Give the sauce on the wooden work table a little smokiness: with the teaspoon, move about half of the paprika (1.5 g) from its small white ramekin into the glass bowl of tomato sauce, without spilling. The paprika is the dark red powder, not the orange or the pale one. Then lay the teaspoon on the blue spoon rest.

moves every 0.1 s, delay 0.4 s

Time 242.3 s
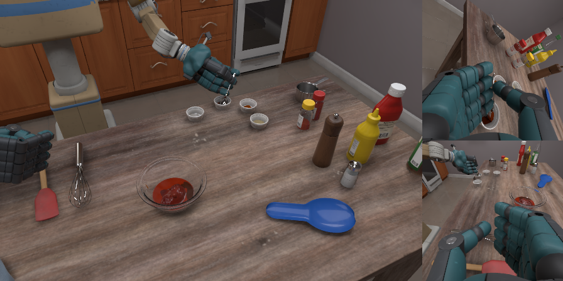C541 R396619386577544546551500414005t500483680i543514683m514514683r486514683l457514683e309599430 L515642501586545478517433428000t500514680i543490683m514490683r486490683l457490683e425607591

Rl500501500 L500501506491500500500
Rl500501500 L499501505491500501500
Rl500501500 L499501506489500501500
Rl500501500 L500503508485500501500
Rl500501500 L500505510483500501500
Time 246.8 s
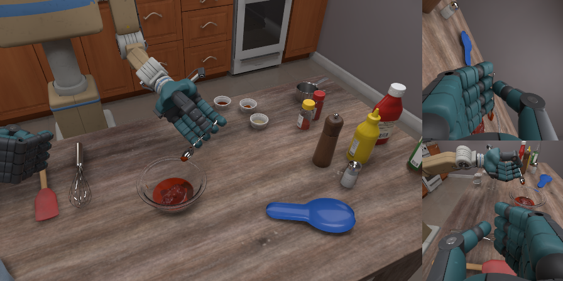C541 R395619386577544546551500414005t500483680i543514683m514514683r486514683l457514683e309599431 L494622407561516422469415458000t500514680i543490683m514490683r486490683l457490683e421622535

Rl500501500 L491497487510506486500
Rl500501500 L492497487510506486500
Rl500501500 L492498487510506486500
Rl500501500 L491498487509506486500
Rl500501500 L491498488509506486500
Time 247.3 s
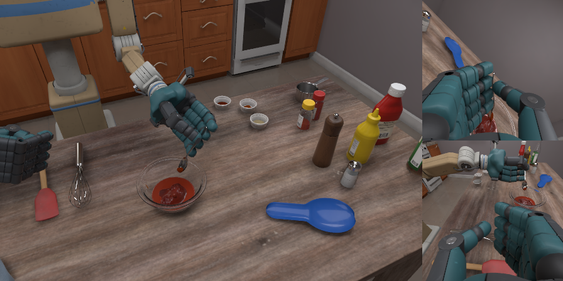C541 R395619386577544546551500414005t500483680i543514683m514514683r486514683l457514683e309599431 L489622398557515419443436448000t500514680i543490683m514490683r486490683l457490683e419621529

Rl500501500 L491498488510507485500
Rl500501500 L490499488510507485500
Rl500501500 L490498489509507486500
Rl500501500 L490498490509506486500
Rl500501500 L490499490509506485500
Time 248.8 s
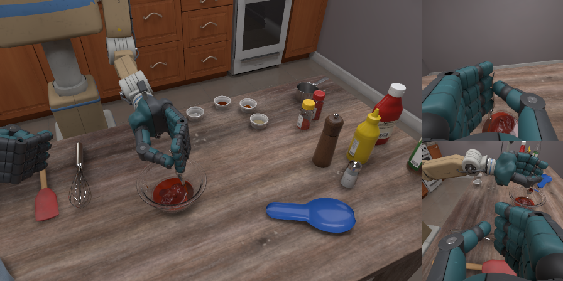C541 R395619386577544546551500414005t500483680i543514683m514514683r486514683l457514683e309599431 L475622380545516412411514457000t500514680i543490683m514490683r486490683l457490683e416619517

Rl500501500 L501498503
Rl500501500
Rl500501500
Rl500501500
Rl500501500
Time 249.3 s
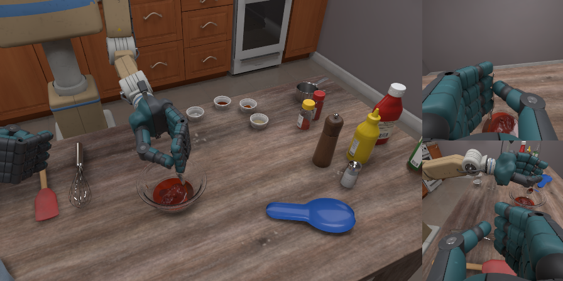C541 R395619386577544546551500414005t500483680i543514683m514514683r486514683l457514683e309599431 L475622381545516412411514457000t500514680i543490683m514490683r486490683l457490683e417619517

Rl500501500 L501498502
Rl500501500 L506493506498498501500
Rl500501500 L513485512496496504500
Rl500501500 L518477521493493507500
Rl500501500 L520471530492490509500
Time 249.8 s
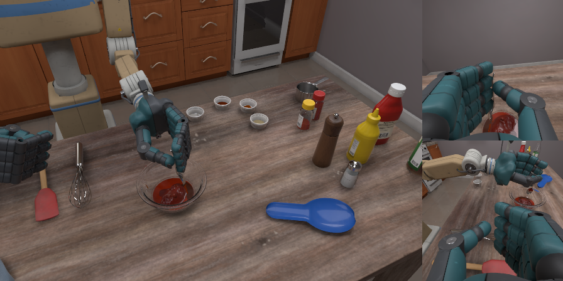C541 R395619386577544546551500414005t500483680i543514683m514514683r486514683l457514683e309599431 L476622381545516412411514457000t500514680i543490683m514490683r486490683l457490683e417619518

Rl500501500 L520474537492487510500
Rl500501500 L520480542493485509500
Rl500501500 L520488546495484507500
Rl500501500 L519494549497484506500
Rl500501500 L519499550498484505500
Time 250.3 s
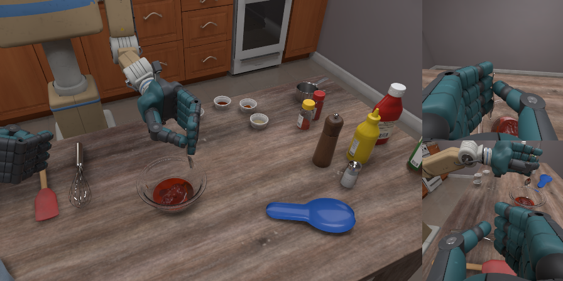C541 R395619386577544546551500414005t500483680i543514683m514514683r486514683l457514683e309599431 L484612391553513416416499446000t500514680i543490683m514490683r486490683l457490683e418620522

Rl500501500 L518501550498483504500
Rl500501500 L517503550498483503500
Rl500501500 L516505550499483503500
Rl500501500 L514506551499483503500
Rl500501500 L513506551499483502500
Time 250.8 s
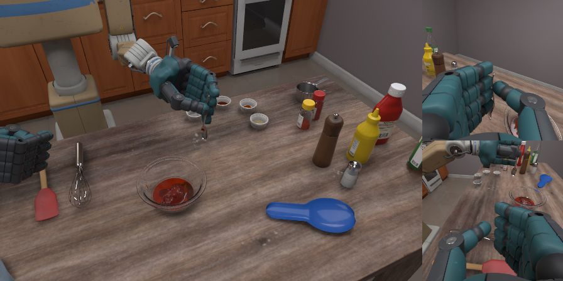C541 R395619386577544546551500414005t500483680i543514683m514514683r486514683l457514683e309599431 L495609416572516433434485426000t500514680i543490683m514490683r486490683l457490683e414622532

Rl500501500 L511507551499483502500
Rl500501500 L510508552499482502500
Rl500501500 L508509552499482502500
Rl500501500 L507509551499482502500
Rl500501500 L505510551499481501500
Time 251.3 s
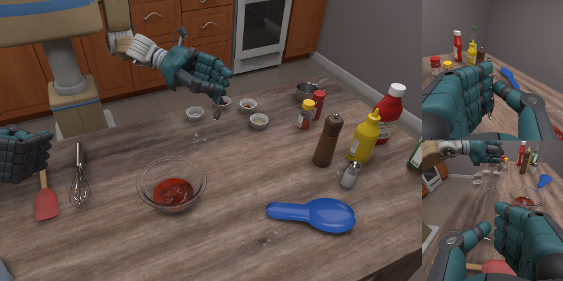C541 R395619386577544546551500414005t500483680i543514683m514514683r486514683l457514683e309599431 L504612443587519455459479411000t500514680i543490683m514490683r486490683l457490683e409622543

Rl500501500 L503511552500481501500
Rl500501500 L499513551499481501500
Rl500501500 L497514549499481500500
Rl500501500 L495515542499484500500
Rl500501500 L494514534499487501500
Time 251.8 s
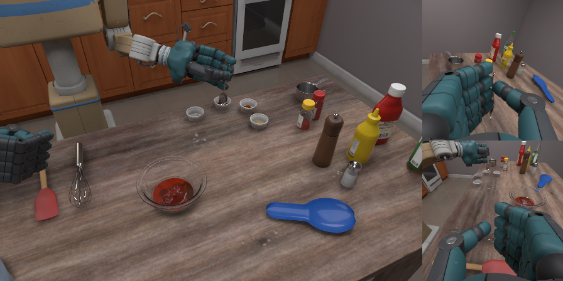C541 R395619386577544546551500414005t500483680i543514683m514514683r486514683l457514683e309599430 L508617470596522484489476403000t500514680i543490683m514490683r486490683l457490683e405621551

Rl500501500 L497514525500492501500t500494498r500500501l500508496
Rl500501500 L501511516
Rl500501500 L502507509
Rl500501500 L500502504
Rl500501500
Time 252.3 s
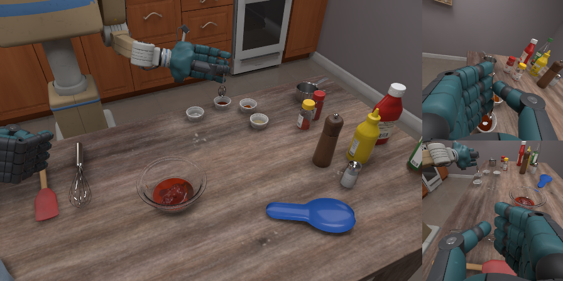C541 R395619386577544546551500414005t500483680i543514683m514514683r486514683l457514683e309599430 L507625491597523508514474404000t500514680i543490683m514490683r486490683l457490683e401620557

Rl500501500 L499498501500499500500
Rl500501500
Rl500501500
Rl500501500
Rl500501500
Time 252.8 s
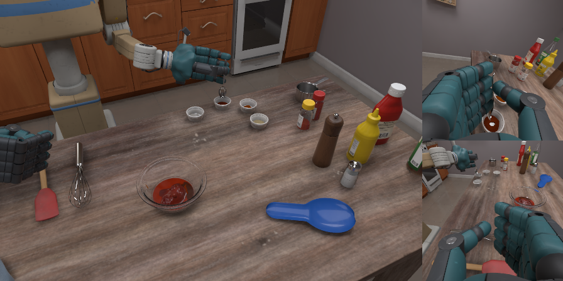C541 R395619386577544546551500414005t500483680i543514683m514514683r486514683l457514683e309599430 L508628496597523511517475405000t500514680i543490683m514490683r486490683l457490683e401619560

Rl500501500 L499499500
Rl500501500
Rl500501500
Rl500501500 L499499501
Rl500501500
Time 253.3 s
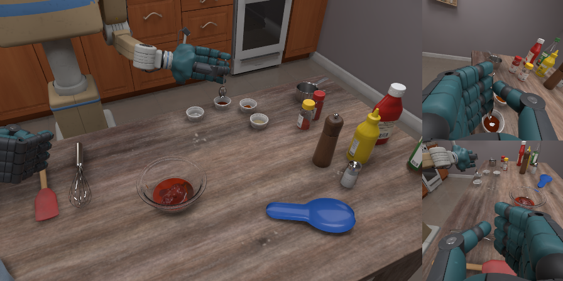C541 R395619386577544546551500414005t500483680i543514683m514514683r486514683l457514683e309599430 L508628496597523512518475405000t500514680i543490683m514490683r486490683l457490683e402619560

Rl500501500
Rl500501500 L500501501
Rl500501500 L501507501499500499500
Rl500501500 L502511501500500498500
Rl500501500 L502512502
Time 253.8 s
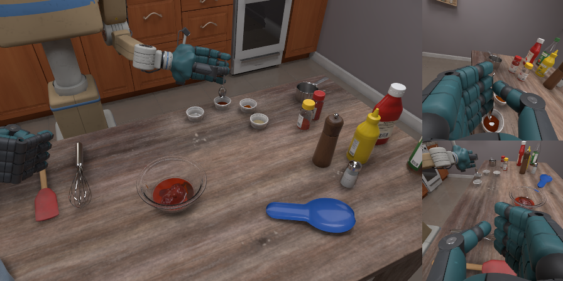C541 R395619386577544546551500414005t500483680i543514683m514514683r486514683l457514683e309599430 L508628495597523512518475405000t500514680i543490683m514490683r486490683l457490683e401619559

Rl500501500 L502510501502500499500
Rl500501500 L501508501501500500500
Rl500501500 L501505500
Rl500501500 L502502498500499500500
Rl500501500 L502500497499497501500
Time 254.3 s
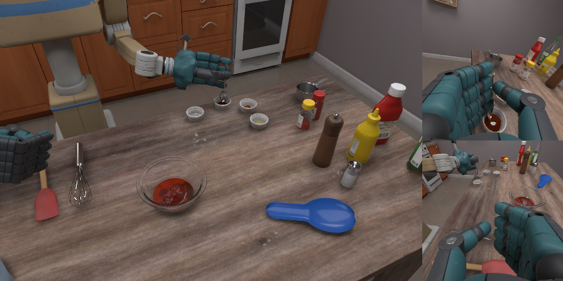C541 R395619386577544546551500414005t500483680i543514683m514514683r486514683l457514683e309599430 L509633496597521512517475405000t500514680i543490683m514490683r486490683l457490683e402619560

Rl500501500 L502499498496496502500
Rl500501500 L502500501492496503500
Rl500501500 L501502506487495503500
Rl500501500 L500503509484495503500
Rl500501500 L500504510483495504500
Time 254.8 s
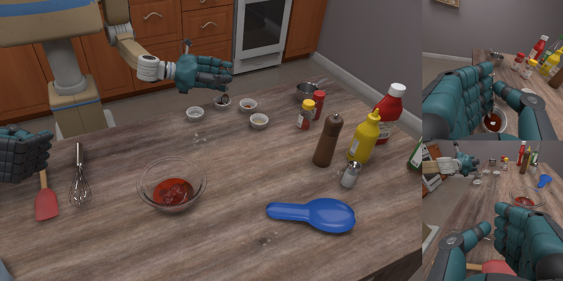C541 R395619386577544546551500414005t500483680i543514683m514514683r486514683l457514683e309599430 L510636494596522515520474405000t500514680i543490683m514490683r486490683l457490683e405620558

Rl500501500 L500505511483495504500
Rl500501500 L500507511483496503500
Rl500501500 L499507510483497503500
Rl500501500 L498506508485497503500
Rl500501500 L498504506488498502500
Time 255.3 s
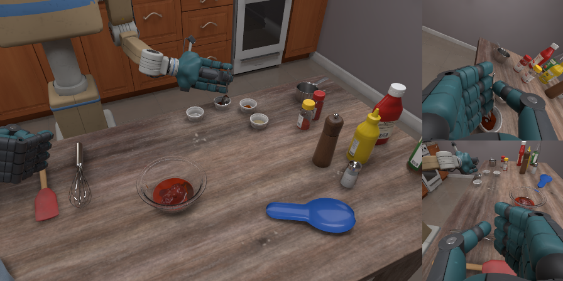C541 R395619386577544546551500414005t500483680i543514683m514514683r486514683l457514683e309599430 L511638498593533516531452418000t500514680i543490683m514490683r486490683l457490683e409620560

Rl500501500 L499503505491499500500
Rl500501500 L499501504493500499500
Rl500501500 L499500503493500498500
Rl500501500 L499500504492500498500
Rl500501500 L498501505491500498500
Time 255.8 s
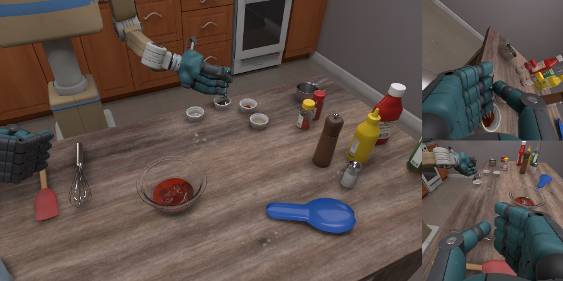C541 R395619386577544546551500414005t500483680i543514683m514514683r486514683l457514683e309599430 L511642502591541510537434435000t500514680i543490683m514490683r486490683l457490683e411618568

Rl500501500 L498501506491500497500
Rl500501500 L498502506491500497500
Rl500501500 L499501505491500497500
Rl500501500 L498501505491500497500
Rl500501500 L498503506489501497500
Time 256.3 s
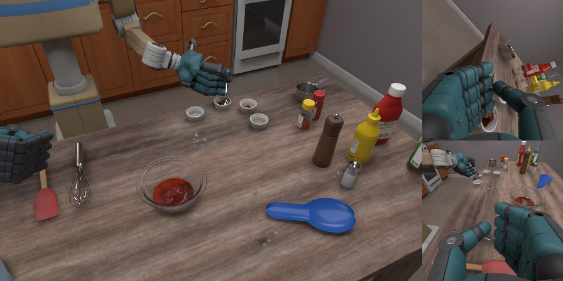C541 R395619386577544546551500414005t500483680i543514683m514514683r486514683l457514683e309599430 L510643503592539505536424445000t500514680i543490683m514490683r486490683l457490683e410616573

Rl500501500 L498504509487502497500
Rl500501500 L500504510485504497500
Rl500501500 L502504510484507497500
Rl500501500 L505502510485509497500
Rl500501500 L507500508487510498500
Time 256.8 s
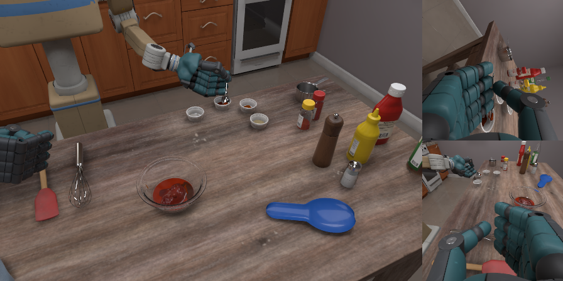C541 R395619386577544546551500414005t500483680i543514683m514514683r486514683l457514683e309599430 L510646506594534497531413462000t500514680i543490683m514490683r486490683l457490683e406614579

Rl500501500 L507498506489510499500
Rl500501500 L504498504492508499500
Rl500501500 L501498502496505499500
Rl500501500
Rl500501500 L499498500
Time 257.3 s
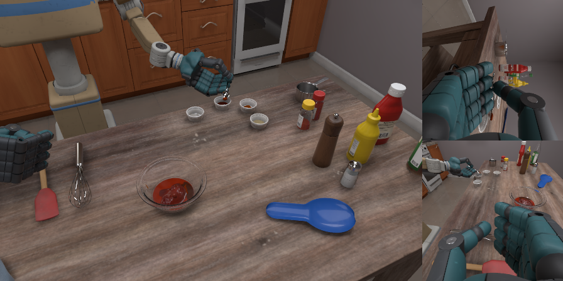C541 R395619386577544546551500414005t500483680i543514683m514514683r486514683l457514683e309598430 L512647510593527475523404483000t500514680i543490683m514490683r486490683l457490683e409606594

Rl500501500
Rl500501500
Rl500501500 L499498501499500500500
Rl500501500 L499496498
Rl500501500 L499493492499502500500r500499501
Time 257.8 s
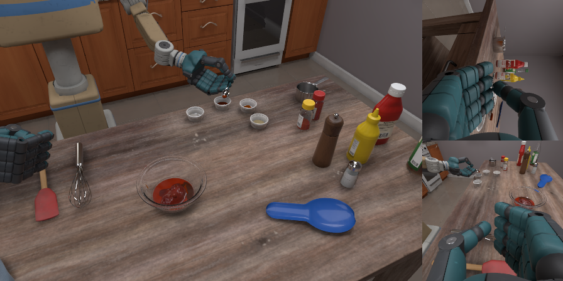C541 R396619386577544546551500414005t500483680i543514683m514514683r486514683l457514683e309598430 L513647511591525467522403487000t500514680i543490683m514490683r486490683l457490683e413602600

Rl500501500 L499489483498503500500
Rl500501500 L499486474498504500500
Rl500501500 L498483465498506500500
Rl500501500 L499482456497508501500
Rl500501500 L499482450497508501500
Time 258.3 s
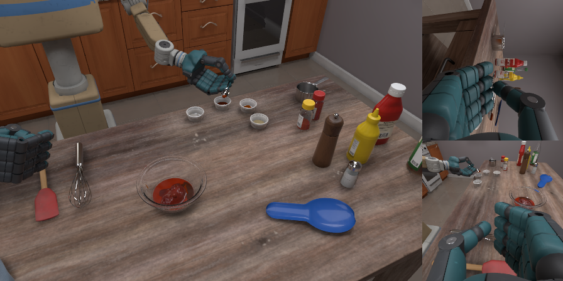C541 R395619386577544546551500414005t500483680i543514683m514514683r486514683l457514683e309598430 L513646508591525466522403488000t500514680i543490683m514490683r486490683l457490683e414602600

Rl500501500 L499482447497509500500
Rl500501500 L498485447498509500500
Rl500501500 L497487448499510500500
Rl500501500 L495487448499510499500
Rl500501500 L493488448500510499500
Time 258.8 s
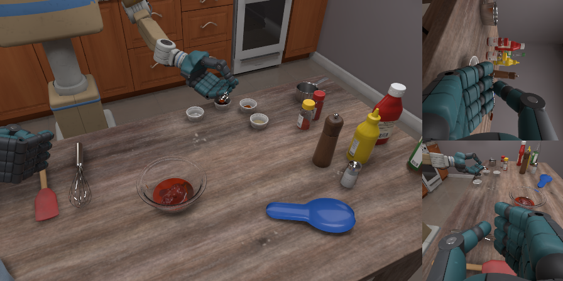C541 R396619386577544546551500414005t500483680i543514683m514514683r486514683l457514683e309598430 L513637485586523454521403490000t500514680i543490683m514490683r486490683l457490683e419608591

Rl500501500 L491489447501510498500
Rl500501500 L489489448501510497500
Rl500501500 L486490449502511496500
Rl500501500 L484490449504511495500
Rl500501500 L482491450506511493500
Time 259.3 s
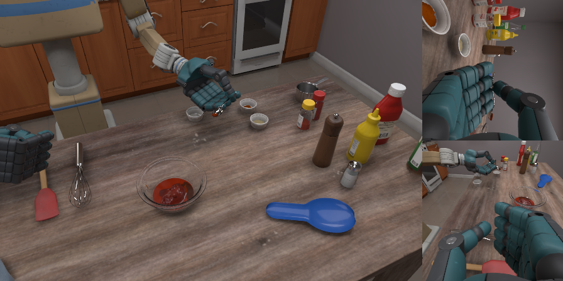C541 R396619386577544546551500414005t500483680i543514683m514514683r486514683l457514683e309599430 L511632458578521441518402488000t500514680i543490683m514490683r486490683l457490683e424616573

Rl500501500 L481491452508512490500
Rl500501500 L481492457509511488500
Rl500501500 L484493465510510487500
Rl500501500 L486495471511509486500
Rl500501500 L488496476511508485500
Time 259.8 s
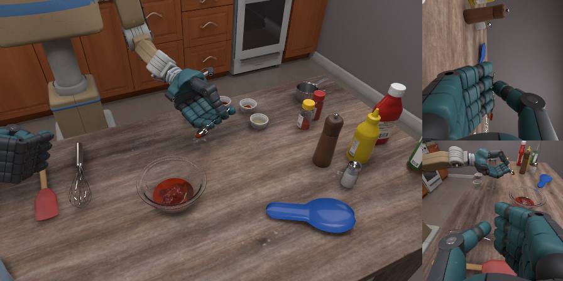C541 R395619386577544546551500414005t500483680i543514683m514514683r486514683l457514683e309599431 L502626427567518428503402478000t500514680i543490683m514490683r486490683l457490683e424621553

Rl500501500 L489496480511507485500
Rl500501500 L491496482510506486500
Rl500501500 L491497483510506486500
Rl500501500 L491496483511506485500
Rl500501500 L491497485511506485500
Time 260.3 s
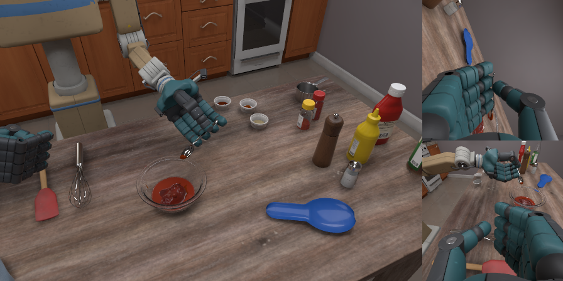C541 R395619386577544546551500414005t500483680i543514683m514514683r486514683l457514683e309599431 L494623409559516421473412462000t500514680i543490683m514490683r486490683l457490683e422622539

Rl500501500 L491496486510506485500
Rl500501500 L491497486510506485500
Rl500501500 L491497486510506484500
Rl500501500 L491497487510506484500
Rl500501500 L491498488510506485500
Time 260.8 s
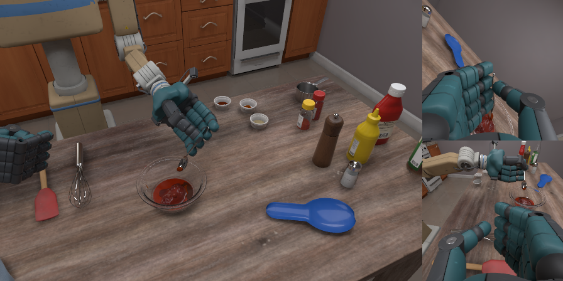C541 R395619386577544546551500414005t500483680i543514683m514514683r486514683l457514683e309599431 L490622399555515418446432450000t500514680i543490683m514490683r486490683l457490683e421622531

Rl500501500 L490497487510506485500
Rl500501500 L490498487510506485500
Rl500501500 L490499488510506485500
Rl500501500 L490498489510506484500
Rl500501500 L489498489509506484500
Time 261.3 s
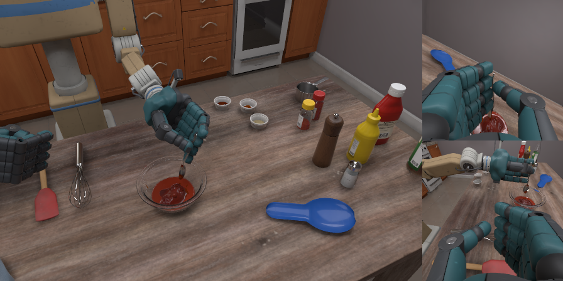C541 R395619386577544546551500414005t500483680i543514683m514514683r486514683l457514683e309599431 L485621391551515415424462447000t500514680i543490683m514490683r486490683l457490683e420621525

Rl500501500 L489500490509506485500
Rl500501500 L490499491508505486500
Rl500501500 L492498493506504489500
Rl500501500 L495499496504503493500
Rl500501500
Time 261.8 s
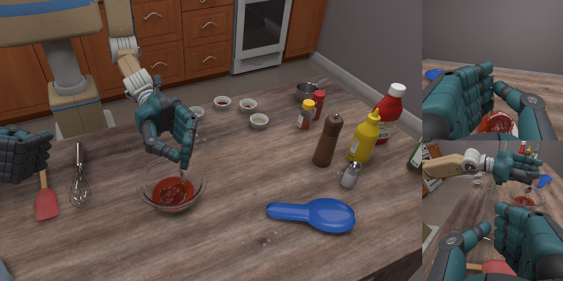C541 R395619386577544546551500414005t500483680i543514683m514514683r486514683l457514683e309599431 L479622384547516413412496452000t500514680i543490683m514490683r486490683l457490683e418620520

Rl500501500
Rl500501500 L500498502500500500500
Rl500501500
Rl500501500
Rl500501500
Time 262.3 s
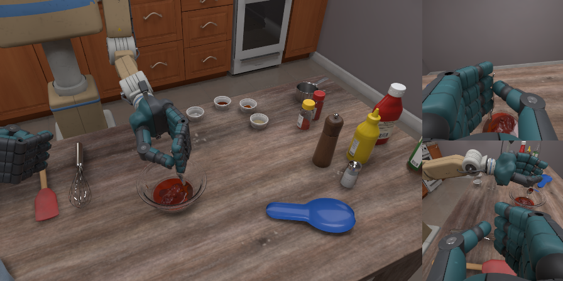C541 R395619386577544546551500414005t500483680i543514683m514514683r486514683l457514683e309599431 L476622381545516412411513457000t500514680i543490683m514490683r486490683l457490683e417619517

Rl500501500
Rl500501500 L500498502
Rl500501500
Rl500501500
Rl500501500
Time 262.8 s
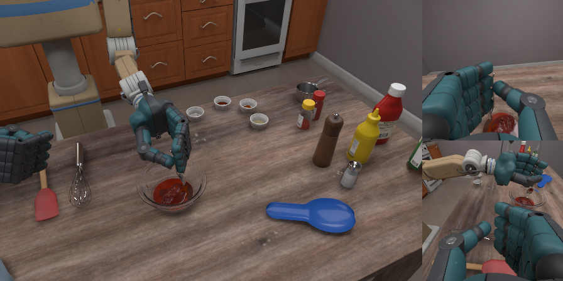C541 R395619386577544546551500414005t500483680i543514683m514514683r486514683l457514683e309599431 L476622381545516412411513457000t500514680i543490683m514490683r486490683l457490683e417619517

Rl500501500
Rl500501500 L501498503
Rl500501500 L506492507499499501500
Rl500501500 L512484513497497502500
Rl500501500 L517476522494493504500
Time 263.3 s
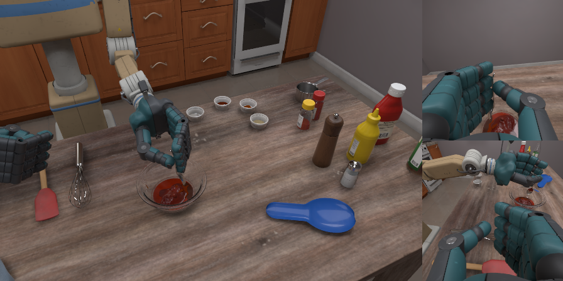C541 R395619386577544546551500414005t500483680i543514683m514514683r486514683l457514683e309599431 L476622381545516412411513457000t500514680i543490683m514490683r486490683l457490683e417619517

Rl500501500 L520471532492491506500
Rl500501500 L520473539493489506500
Rl500501500 L519481545494487506500
Rl500501500 L518489548495486505500
Rl500501500 L518494549497486505500
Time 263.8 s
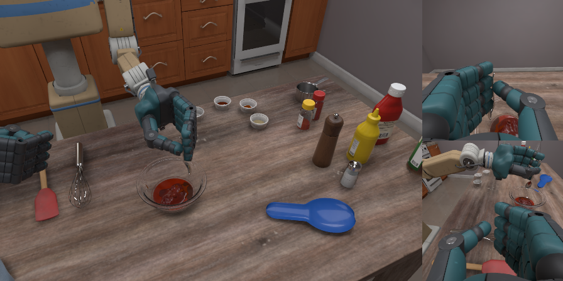C541 R395619386577544546551500414005t500483680i543514683m514514683r486514683l457514683e309599431 L480616386549514414413508452000t500514680i543490683m514490683r486490683l457490683e418620520

Rl500501500 L517498549498485504500
Rl500501500 L516501549498485504500
Rl500501500 L514504550497485504500
Rl500501500 L513505551498485504500
Rl500501500 L512506551498484504500
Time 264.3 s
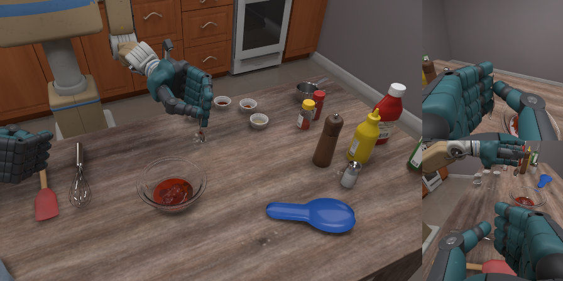C541 R395619386577544546551500414005t500483680i543514683m514514683r486514683l457514683e309599431 L492608412566513426427492432000t500514680i543490683m514490683r486490683l457490683e415622533

Rl500501500 L512506550498484503500
Rl500501500 L511508550498484503500
Rl500501500 L510508550498484503500
Rl500501500 L508509550499484503500
Rl500501500 L507509550499484502500
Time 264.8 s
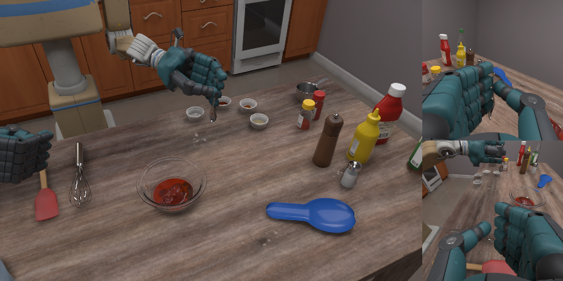C541 R395619386577544546551500414005t500483680i543514683m514514683r486514683l457514683e309599431 L500611438582517445448484416000t500514680i543490683m514490683r486490683l457490683e409622545

Rl500501500 L506510550498484502500
Rl500501500 L505511550498484502500
Rl500501500 L503512550498483502500
Rl500501500 L502513549498483502500
Rl500501500 L501514543498486501500
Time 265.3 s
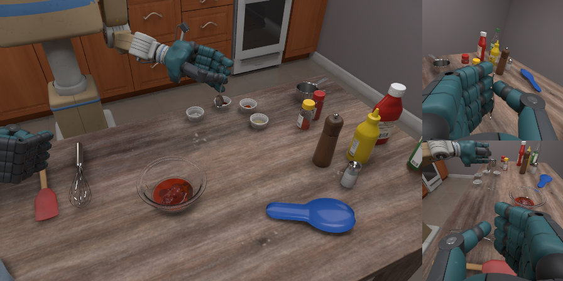C541 R395619386577544546551500414005t500483680i543514683m514514683r486514683l457514683e309599430 L506616465593520469473479406000t500514680i543490683m514490683r486490683l457490683e404620555

Rl500501500 L500514535498489501500
Rl500501500 L501513526499493501500
Rl500501500 L502511517
Rl500501500 L502507509
Rl500501500
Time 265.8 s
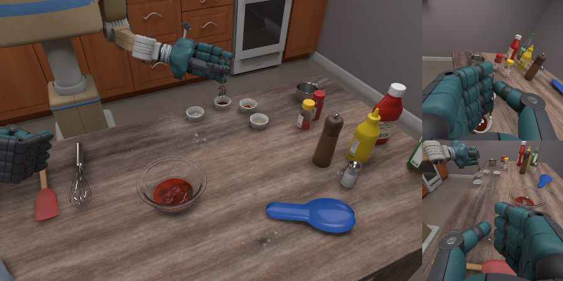C541 R395619386577544546551500414005t500483680i543514683m514514683r486514683l457514683e309599430 L508624490597523493499474403000t500514680i543490683m514490683r486490683l457490683e400618565

Rl500501500
Rl500501500
Rl500501500
Rl500501500
Rl500501500
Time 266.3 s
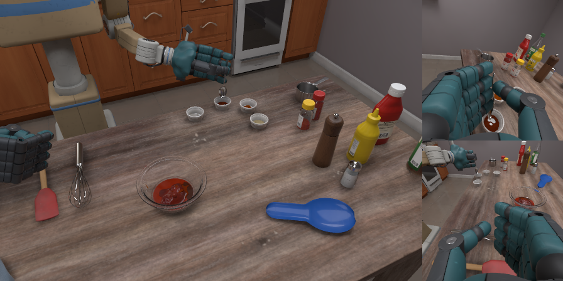C541 R395619386577544546551500414005t500483680i543514683m514514683r486514683l457514683e309599430 L509628496597523497503474404000t500514680i543490683m514490683r486490683l457490683e402617570

Rl500501500 L498499500
Rl500501500
Rl500501500
Rl500501500
Rl500501500
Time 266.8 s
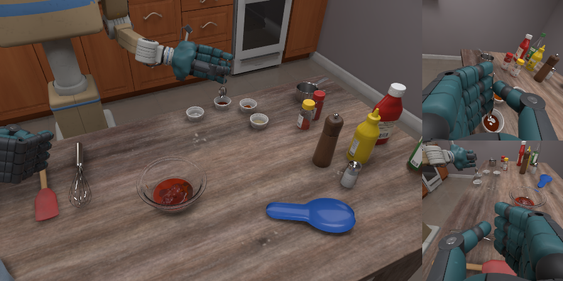C541 R395619386577544546551500414005t500483680i543514683m514514683r486514683l457514683e309599430 L509628496597524497503474403000t500514680i543490683m514490683r486490683l457490683e401617569

Rl500501500 L500501502
Rl500501500 L499507502
Rl500501500 L499511502501501500500
Rl500501500 L499512502501502501500
Rl500501500 L500511502500503502500
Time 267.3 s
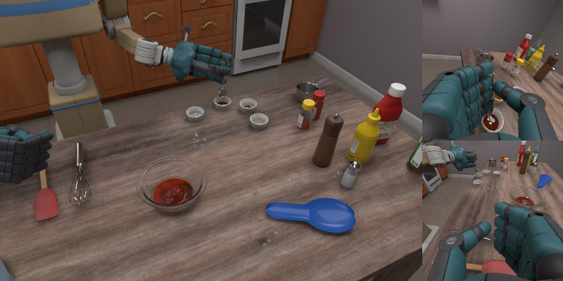C541 R395619386577544546551500414005t500483680i543514683m514514683r486514683l457514683e309599430 L508628495597524497503474403000t500514680i543490683m514490683r486490683l457490683e401617569

Rl500501500 L500508503499503502500
Rl500501500 L499506502499503501500
Rl500501500 L497502500498503500500
Rl500501500 L497500499497503501500
Rl500501500 L499499500495504503500
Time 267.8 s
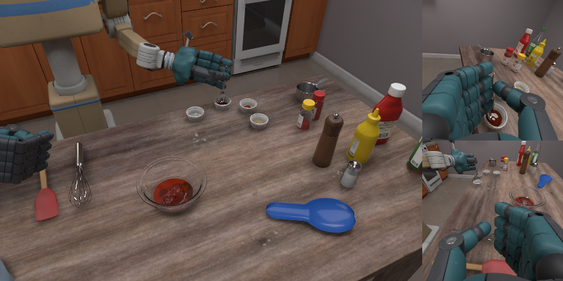C541 R395619386577544546551500414005t500483680i543514683m514514683r486514683l457514683e309599430 L508635496597525494501475403000t500514680i543490683m514490683r486490683l457490683e401616571

Rl500501500 L502500502493505504500
Rl500501500 L503501504491506504500
Rl500501500 L505503505489507506500
Rl500501500 L508504506488508508500
Rl500501500 L511505506487508509500
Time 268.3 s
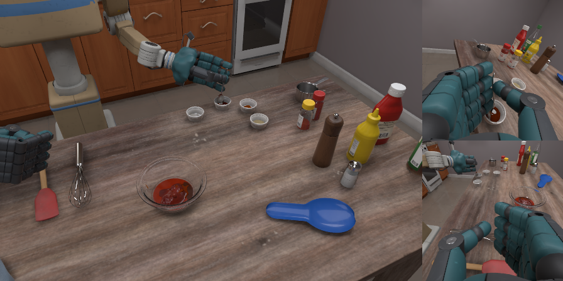C541 R395619386577544546551500414005t500483680i543514683m514514683r486514683l457514683e309599430 L508636496595528486496469405000t500514680i543490683m514490683r486490683l457490683e401615575

Rl500501500 L512506506486508509500
Rl500501500 L511506506487508509500
Rl500501500 L510506505490508509500
Rl500501500 L507504503492506507500
Rl500501500 L503501502494503504500
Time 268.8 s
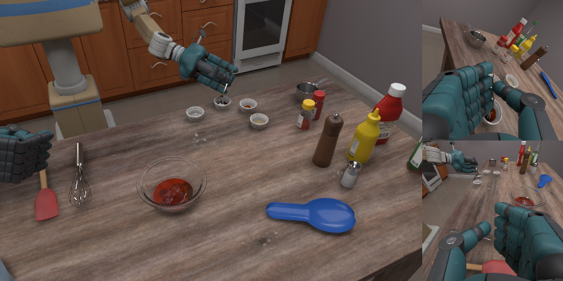C541 R395619386577544546551500414005t500483680i543514683m514514683r486514683l457514683e309598430 L512639498588535467489447416000t500514680i543490683m514490683r486490683l457490683e416607592

Rl500501500 L499499502495501502500
Rl500501500 L498498502495500502500
Rl500501500 L499499504494500502500
Rl500501500 L500500505492500503500
Rl500501500 L501501506490500504500
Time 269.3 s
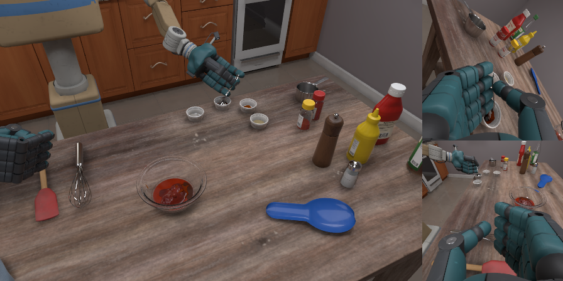C541 R396619386577544546551500414005t500483680i543514683m514514683r486514683l457514683e309598430 L517642499579539452489433427000t500514680i543490683m514490683r486490683l457490683e434594605

Rl500501500 L501501505491500503500
Rl500501500 L500501505492500503500
Rl500501500 L500501505492499503500
Rl500501500 L501502506490500503500
Rl500501500 L502503507487500504500
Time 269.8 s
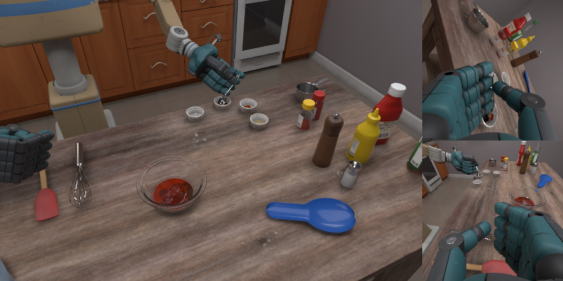C541 R396619386577544546551500414005t500483680i543514683m514514683r486514683l457514683e309598430 L517643501576536447494422437000t500514680i543490683m514490683r486490683l457490683e436590608

Rl500501500 L502504509484500506500
Rl500501500 L502504509483500507500
Rl500501500 L502504509484500507500
Rl500501500 L501501507486500506500
Rl500501500 L500499504489500505500
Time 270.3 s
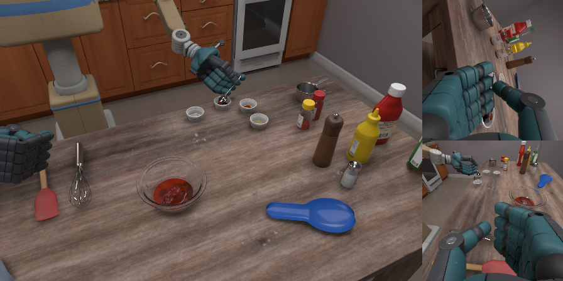C541 R396619386577544546551500414005t500483680i543514683m514514683r486514683l457514683e309598430 L518645504574531440500411454000t500514680i543490683m514490683r486490683l457490683e436587610

Rl500501500 L500499502492500504500
Rl500501500 L499499502495500502500
Rl500501500 L499498501498500501500
Rl500501500
Rl500501500
